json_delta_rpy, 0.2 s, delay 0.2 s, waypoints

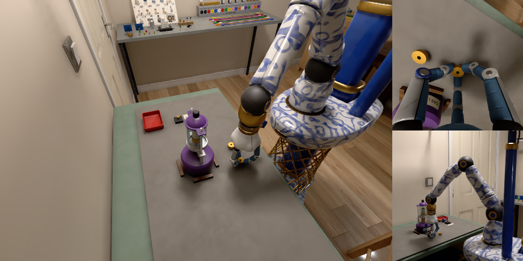R 477 71 31, 1 -1 -100, 31 95 0, 19, tips 0 -17 146, 15 9 146, -15 9 146. Base. Camera 804 342 567, -35 -62 -70, -86 51 -2

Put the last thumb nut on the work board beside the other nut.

{"arm": {"position": {"x": -0.4, "y": -0.1, "z": -0.6}, "grip": 0.05, "thumb": {"thumb_x": 0.0, "thumb_y": 2.1, "thumb_z": -1.1}, "index": {"index_x": -3.6, "index_y": -1.4, "index_z": -1.1}, "middle": {"middle_x": 2.6, "middle_y": -1.2, "middle_z": -0.8}}, "base": {"forward": -0.1, "left": -0.1, "turn_left": 0.0}}
